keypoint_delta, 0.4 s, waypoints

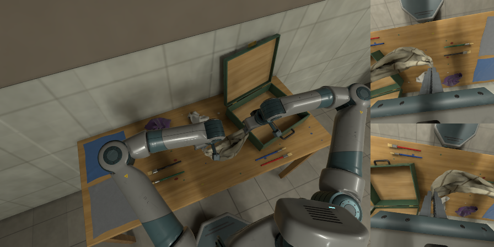R 276 846 498, -9 97 24, -93 0 -36, 8. L 52 845 413, -9 97 25, -93 0 -36, 3. Base. Camera 1168, -3 84 54, 100 4 0

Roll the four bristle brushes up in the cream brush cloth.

R498502509490497509499496513 L496502508500496513491496510 B500500500
